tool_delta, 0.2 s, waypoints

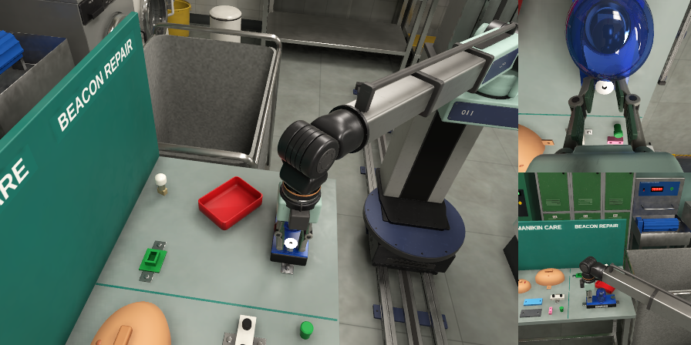R 96 599 459, 0 100 0, 100 0 -4, 30. Camera 651, 4 68 74, 100 -6 0

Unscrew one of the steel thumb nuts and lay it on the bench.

R500500500500500574500
